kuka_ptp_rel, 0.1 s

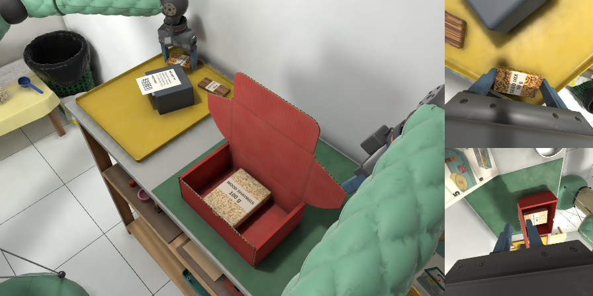R joints -34 122 41 76 134 -95 -83, 768 -593 252, -1 34 -94, -100 -4 0, 30. L joints 99 31 -93 80 97 -92 75, 911 127 19, 0 0 -100, -43 90 0, 89. Torso joints 451. Base. Camera 374 -704 750, 42 48 -77, 75 -66 -1

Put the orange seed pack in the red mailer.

R: PTP_REL {A1 -0.01, A2 -0.07, A3 -0.02, A4 0.09, A5 -0.04, A6 0.08, A7 0.00}
L: PTP_REL {A1 0.68, A2 -0.22, A3 0.22, A4 -0.08, A5 0.49, A6 -0.63, A7 0.19}
L: GRIP(79.3)
SET_torso({t1 1.1})
